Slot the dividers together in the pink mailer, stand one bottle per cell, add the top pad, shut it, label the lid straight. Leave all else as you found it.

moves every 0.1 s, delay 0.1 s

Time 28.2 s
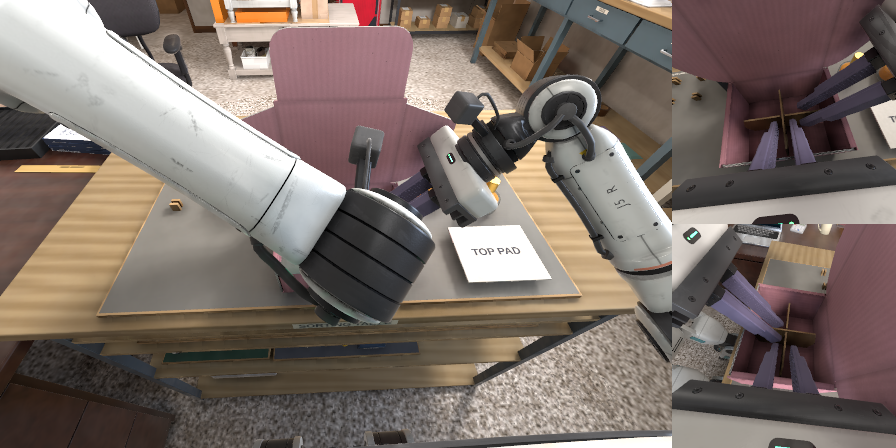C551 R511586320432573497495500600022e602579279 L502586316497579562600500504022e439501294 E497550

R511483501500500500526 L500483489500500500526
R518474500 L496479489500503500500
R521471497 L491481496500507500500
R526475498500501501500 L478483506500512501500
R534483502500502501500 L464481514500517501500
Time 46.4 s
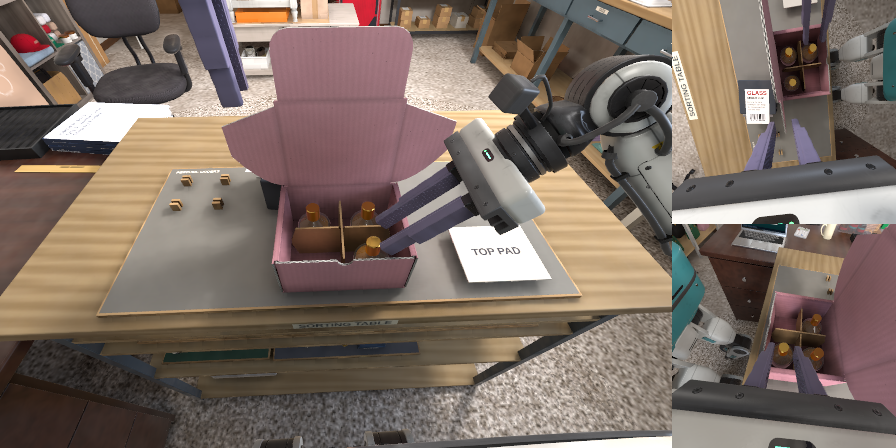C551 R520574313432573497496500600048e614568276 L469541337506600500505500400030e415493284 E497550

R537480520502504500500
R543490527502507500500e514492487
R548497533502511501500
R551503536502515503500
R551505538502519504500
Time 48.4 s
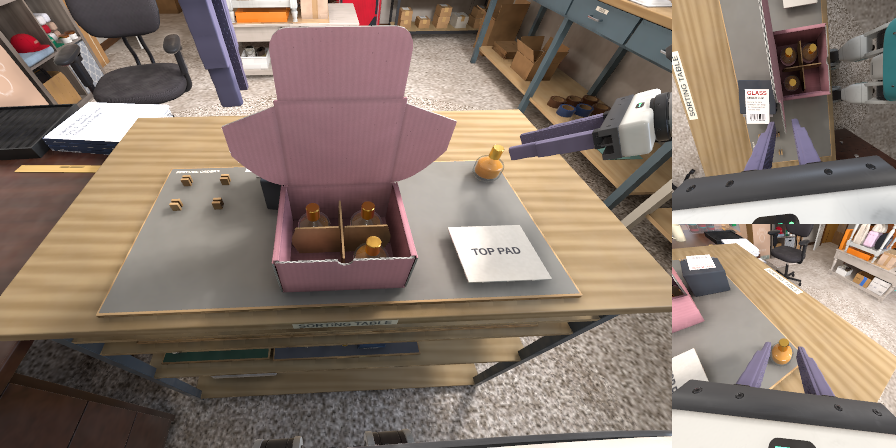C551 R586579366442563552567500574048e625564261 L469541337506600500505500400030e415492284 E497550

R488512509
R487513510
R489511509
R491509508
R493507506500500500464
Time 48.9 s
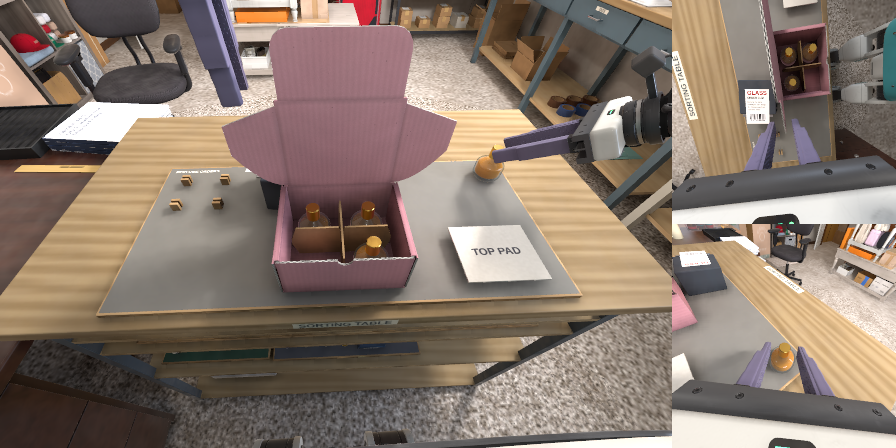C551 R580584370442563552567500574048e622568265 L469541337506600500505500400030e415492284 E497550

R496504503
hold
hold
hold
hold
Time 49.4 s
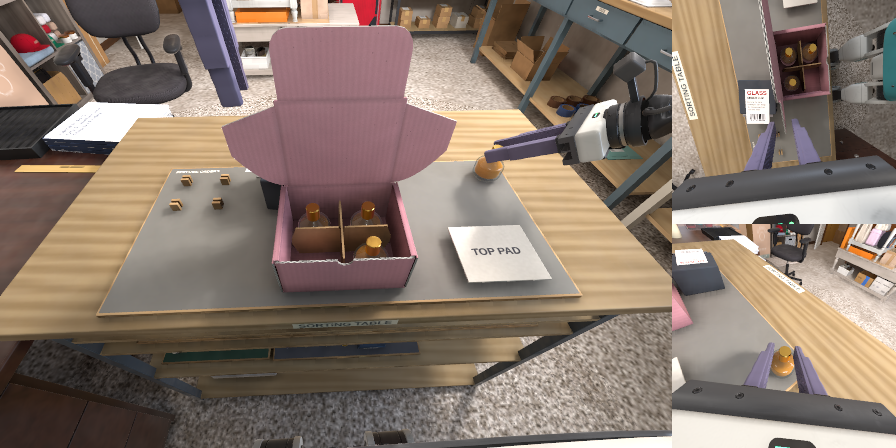C551 R579586372442563552567500574021e621568266 L469541337506600500505500400030e415492284 E497550

hold
hold
R498491497500498500500
R494482492500495500500
R483475480501490500500
R472474465500484500500
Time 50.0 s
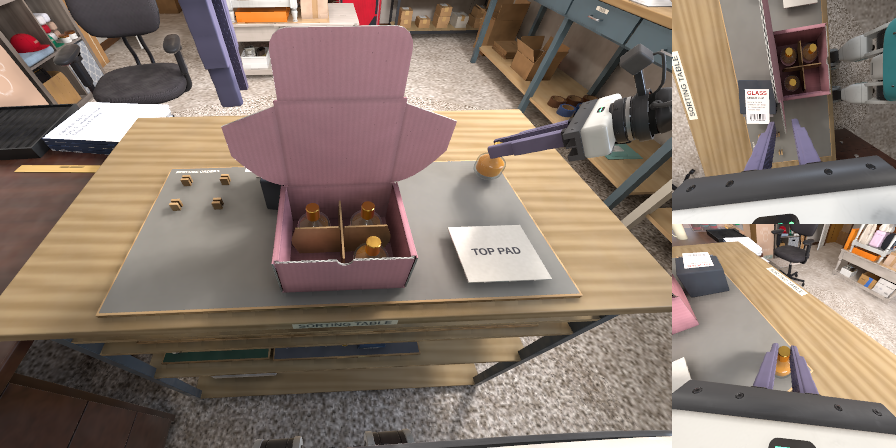C551 R577581369440563549563500578021e622566266 L469541337506600500505500400030e415492284 E497550

R465474456500482500500
R461475452500483500500
R458478451500486501500e503500494
R456480452500489501500
R453481454499489501500
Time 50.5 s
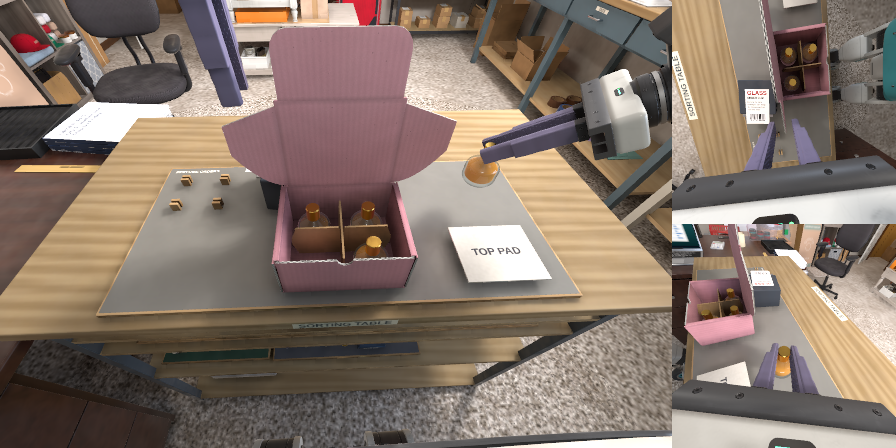C551 R559569347429563532540499592021e624564263 L469541337506600500505500400030e415492284 E497550

R450482457499488501500
R447484460500487501500
R444485464500485501500
R441489469500484500500
R439493474500484500500
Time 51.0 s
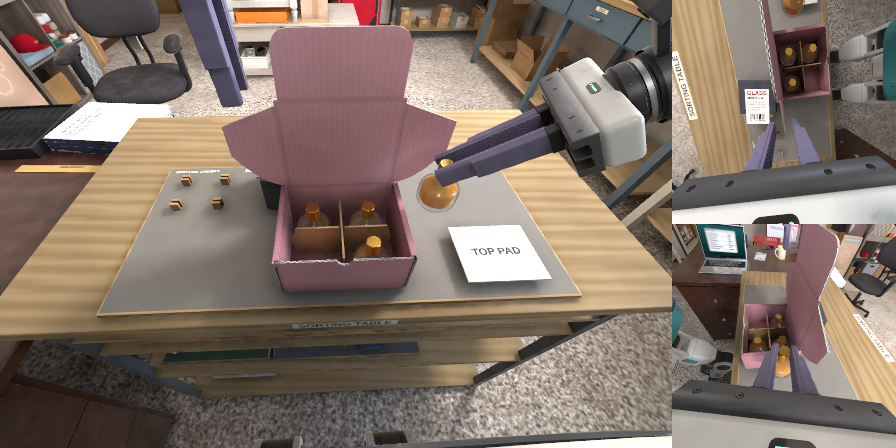C551 R528559322423563512515500599021e617565275 L469541337505600500505500400030e415492284 E497550

R437496478500484501500
R438499482500485501500
R443502486500487501500
R452504489500490501500e460505522
R470507493500494501500
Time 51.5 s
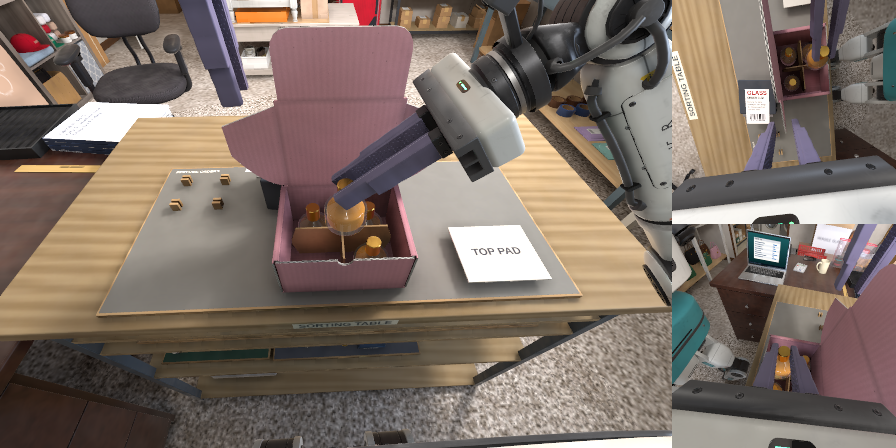C551 R495559311423563490487500599021e594567293 L469541337505600500505500400030e415492284 E497550

R486509497500497501500
R496506500
hold
hold
hold
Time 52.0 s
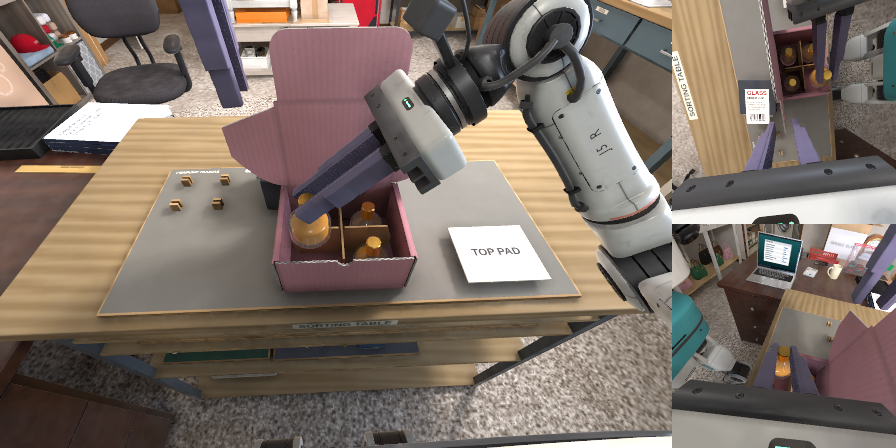C551 R489562310423563486482500598021e591569293 L469541337506600500505500400030e415493284 E497550

R501513501
R500525501
R500528500
R501526500
R501524500
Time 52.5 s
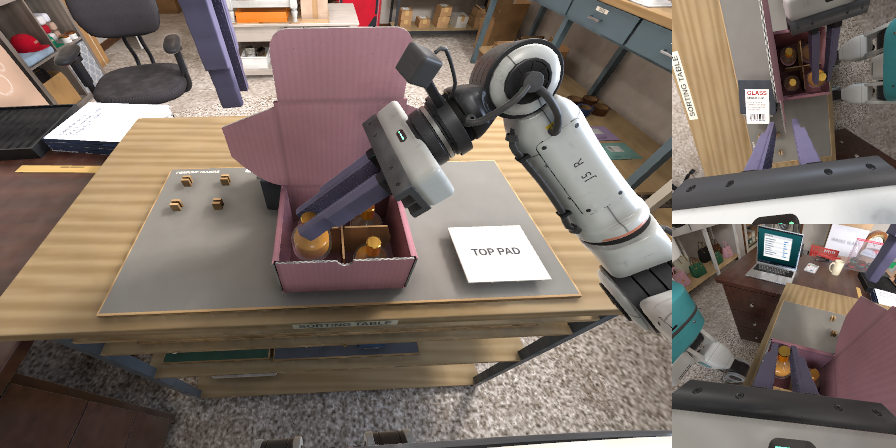C551 R489573310423563486482500598021e594575288 L469541337506600500505500400030e415493284 E497550

R500522500
R500519500
R500516500
R500513500
R500511500500500500514
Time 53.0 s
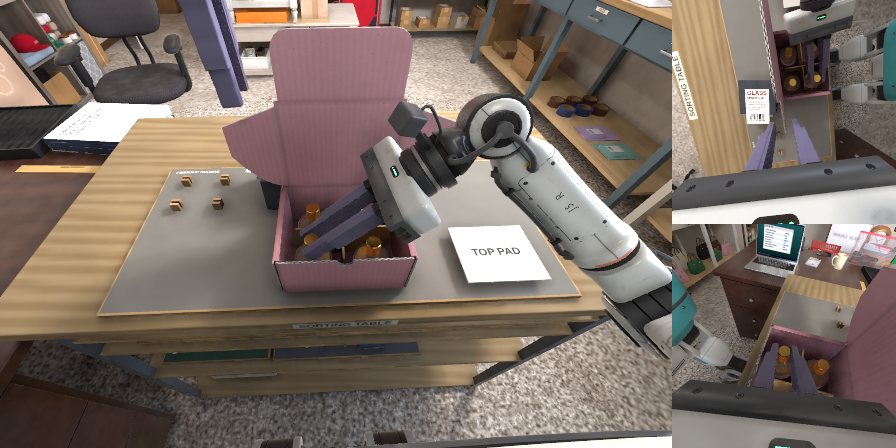C551 R489584310423563486482500598021e595579284 L469541337506600500505500400030e415493284 E497550

R500507500
hold
R501500500
hold
hold
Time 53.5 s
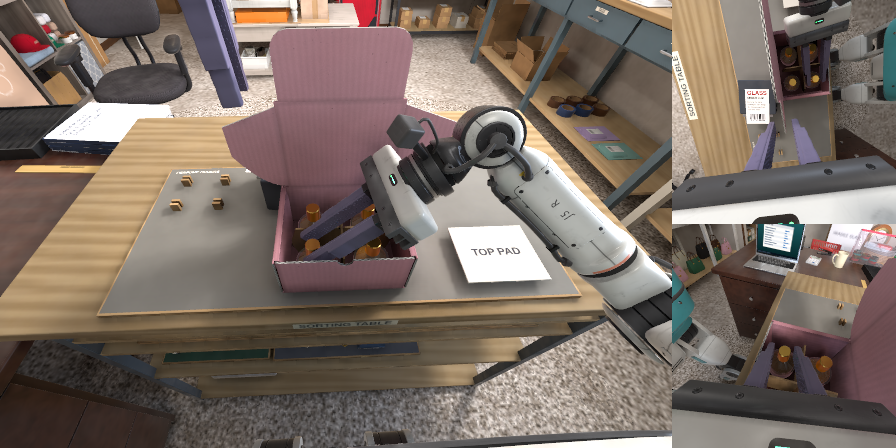C551 R489585310423563486482500598035e596580283 L469541337506600500505500400030e415493284 E497550

hold
R509490502
R520479504500500500540
R531474504500500500540
R540475504500500500540
R550481505500500500540
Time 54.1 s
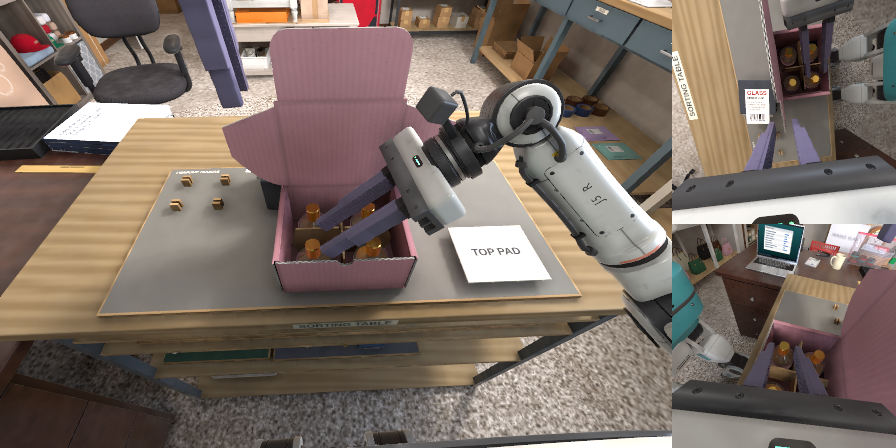C551 R500576312423563487483500598058e604574282 L469541337506600500505500400030e415493284 E497550

R557489505499500500540e530490479
R560496505499500500540e530492474
R561501505500500500540e529490472
R561505504500502500532e529489467
R561510502499503500500e527489464
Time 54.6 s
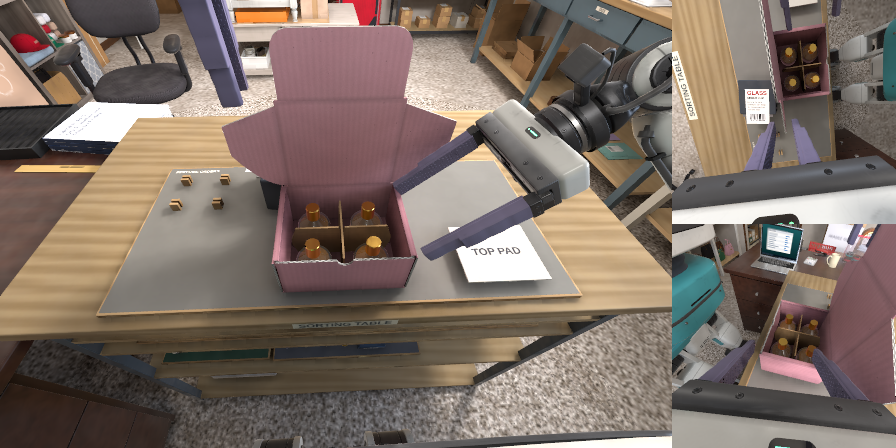C551 R532572315423562488484500599115e621568267 L469541337506600500505500400030e415492284 E497550

R561513502499504500500
R560515504500505500500
R558516504500504500500
R553516504500504500500
R539515504500504500500
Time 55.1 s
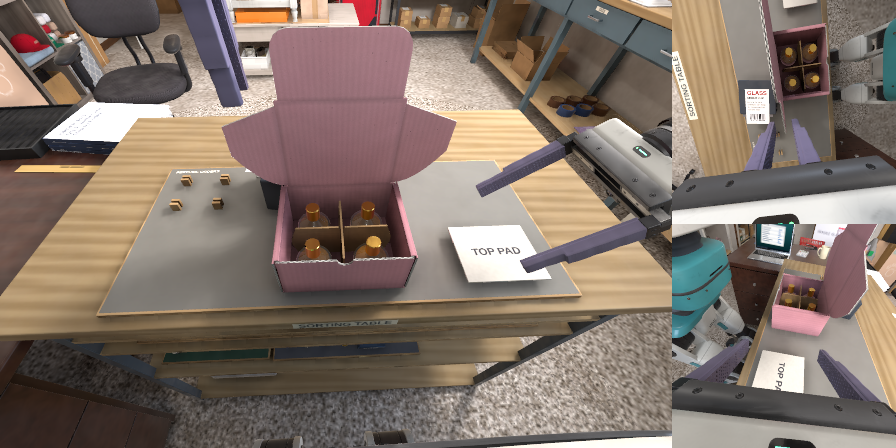C551 R564579317421561494492500600128e631561250 L469541337506600500505500400030e415493284 E497550

R522514502
R508513501499501499500
R499512500
hold
hold
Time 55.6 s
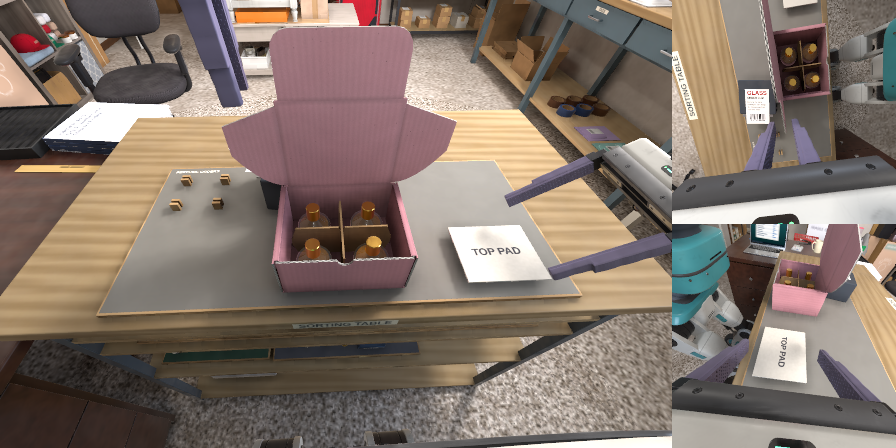C551 R572585317421561496495500600128e631561247 L469541337506600500505500400030e415493284 E497550

hold
R496510500
R492519500
R492520500
R493516499
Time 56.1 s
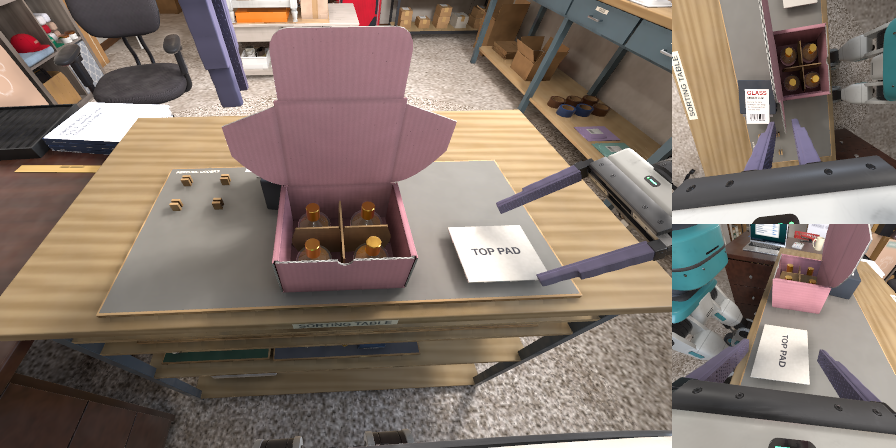C551 R570591317421561496495500600128e631564246 L469541337506600500505500400030e415493284 E497550

R494513499
R496511499500500500476
R498506500
hold
hold
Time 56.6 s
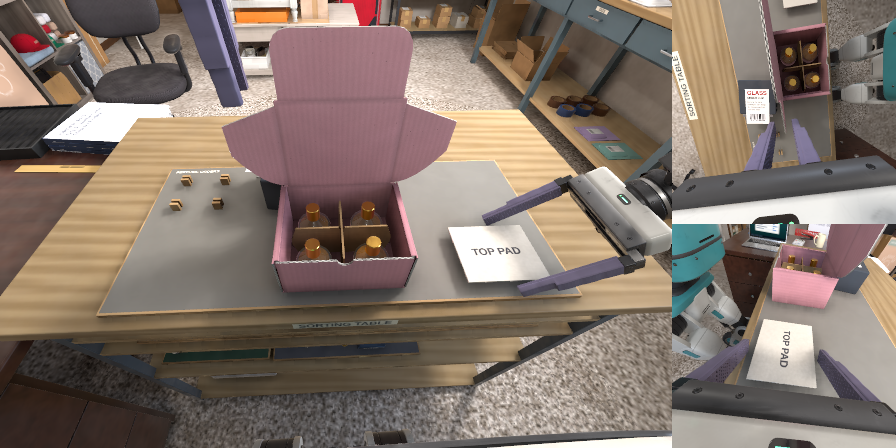C551 R568596317421561496495500600128e630566246 L469541337506600500505500400030e415492284 E497550

hold
hold
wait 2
R498489500
R494477498
R483469495
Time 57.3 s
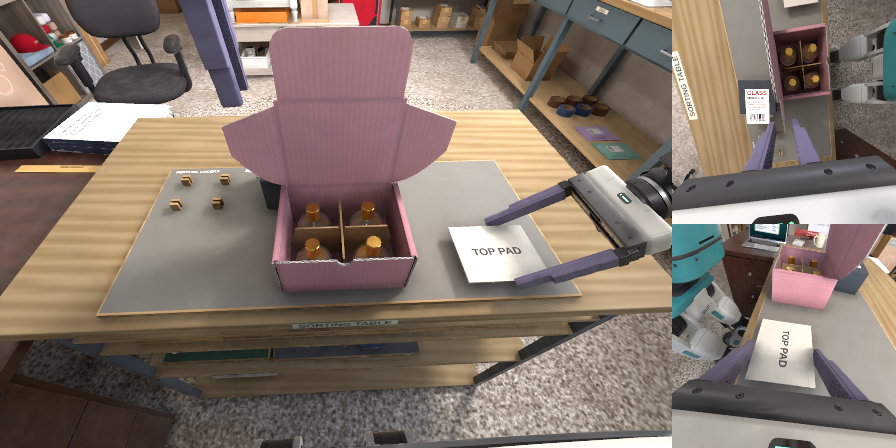C551 R567593317421561496495500600107e630564246 L469541337506600500505500400030e415492284 E497550

R471465493
R462464492
R457467492500501501500
R451476493
R447485495
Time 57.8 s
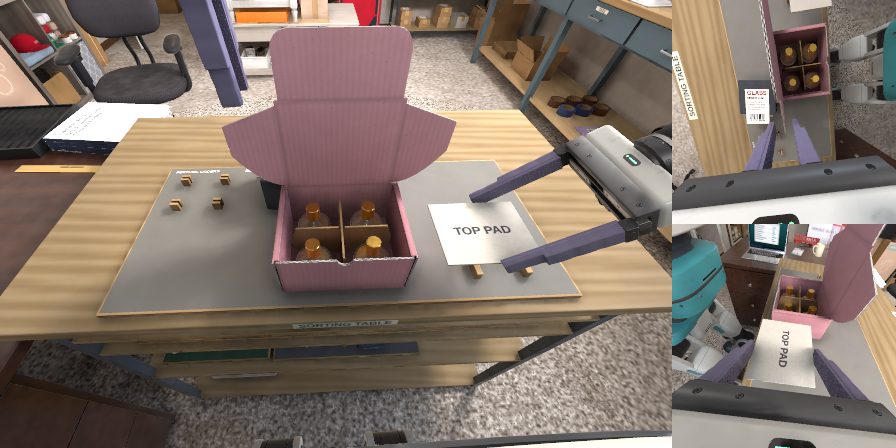C551 R548575313422562497496500600107e629563253 L469541337505600500505500400030e415493284 E497550

R445492501
R443496507
R443498512
R445499515e461514542
R453500515500500501500
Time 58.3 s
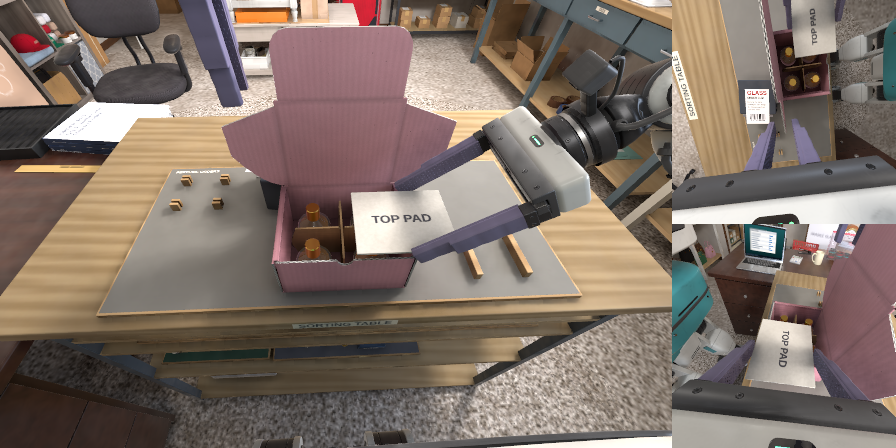C551 R518571315421562496496500600107e613570275 L469541337505600500505500400030e415492284 E497550

R463502512
R479507507501500500500
R492510503
R498507502
hold
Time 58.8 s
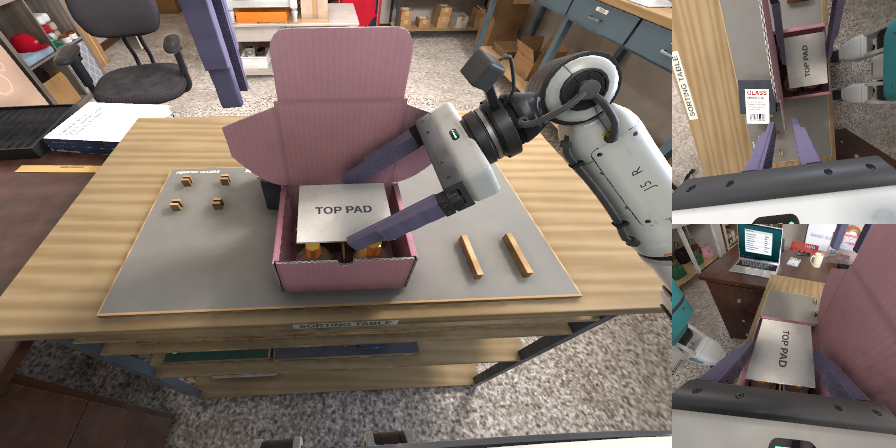C551 R504574320421562496495500600107e606573281 L469541337505600500505500400030e415493284 E497550

hold
hold
R500508500
R500516500
R500517500
